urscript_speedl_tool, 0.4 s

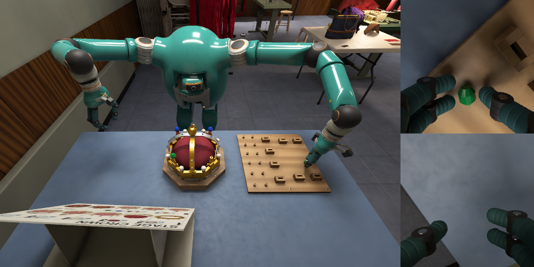R -366 449 539, 0 100 1, -45 1 -89, 40, tips 0 -29 145, 12 28 146, -12 28 146. L 426 587 438, -6 100 3, -71 -2 -71, 23, tips 0 20 146, 12 -20 147, -12 -20 147. Base. Camera 1421, -1 70 72, 100 2 0

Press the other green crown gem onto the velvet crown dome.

speedl(in_tool([0.000, 0.000, 0.000, 0.00, 0.00, 0.00]), a=5) # right
rq_move(175) # right
set_thumb([0.000, 0.000, 0.000]) # right
set_index([0.000, 0.000, 0.000]) # right
set_middle([0.000, 0.000, 0.000]) # right
speedl(in_tool([0.001, 0.000, 0.009, 0.00, 0.00, 0.00]), a=5) # left
rq_move(226) # left
set_thumb([0.000, -0.013, 0.000]) # left
set_index([0.000, 0.013, 0.000]) # left
set_middle([0.000, 0.010, 0.001]) # left
set_base([0.000, 0.000, 0.000])
